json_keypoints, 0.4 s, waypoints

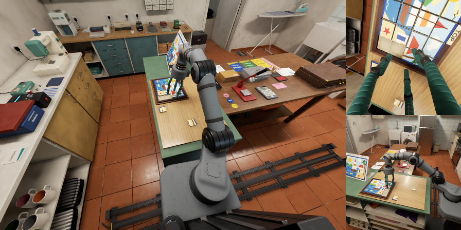R 665 36 67, -1 23 -97, 92 -38 -10, 69. Base. Head -10 52. Camera 14 156 646, 60 -11 -79, -18 -98 0
{"arm": {"points": [666.3, 9.0, 183.9, 623.8, 53.1, 71.6, 705.3, 19.5, 62.5]}, "base": [0.0, 0.0, 0.000], "head": [-0.177, 0.912]}

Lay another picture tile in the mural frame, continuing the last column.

{"arm": {"points": [583.8, -8.3, 195.5, 528.0, 2.4, 80.5, 617.4, 15.1, 74.0]}, "base": [0.0, 0.1, 0.000], "head": [-0.178, 0.912]}
